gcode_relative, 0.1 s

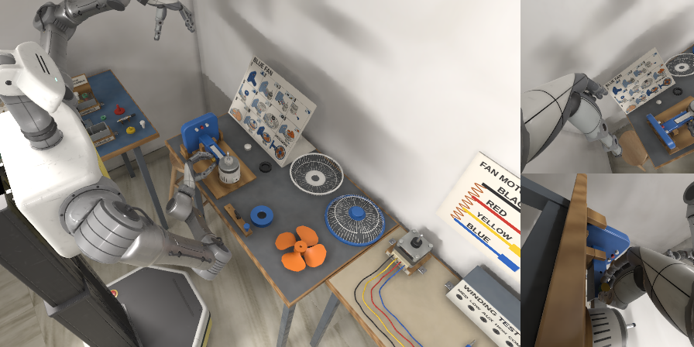R 504 171 874, 100 2 -1, -2 88 47, 16, tips 16 34 134, 25 67 135, 6 66 135, -11 62 132. L 529 386 1314, 0 0 -100, -100 0 0, 104, tips 9 10 133, 25 -112 135, 7 -113 135, -11 -113 131. Base. Camera 122 -718 1959, 36 52 -77, 83 -56 1

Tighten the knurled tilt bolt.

T1 G91 G1 X0.1 Y0.5 Z-0.1 A-10.3 B-0.3 C-0.1 S17.7
T1 M100 (ring) 0.0 1.1 0.0
